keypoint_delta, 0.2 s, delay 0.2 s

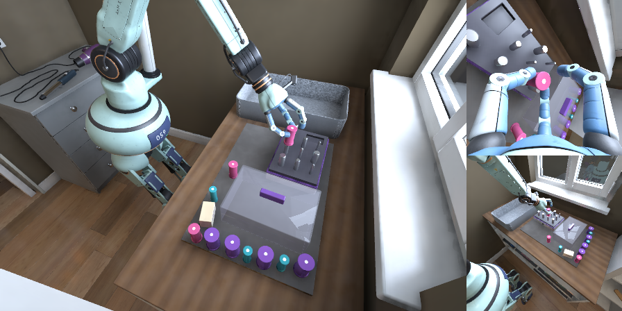R 179 455 531, 59 70 -40, -19 -36 -91, 38, tips 0 -24 147, 28 16 146, -21 13 147. Base. Camera 638, -1 74 67, 100 1 0

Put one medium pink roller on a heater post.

R496507499502492493507506519t500504499i501501500m504495498
